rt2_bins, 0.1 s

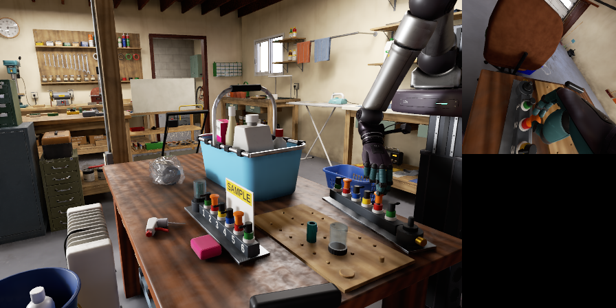R 381 69 113, 0 0 -100, 58 81 0, 11, tips 15 35 123, 24 59 124, 6 63 125, -10 42 57, -22 42 52. Base. Camera 1165 652 435, -44 -87 -22, -89 45 -3

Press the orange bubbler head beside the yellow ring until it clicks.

0 128 128 127 128 128 128 255 128 128 128 128 128 128 128 128 128 128 128 128 128 128 128 128 128 128
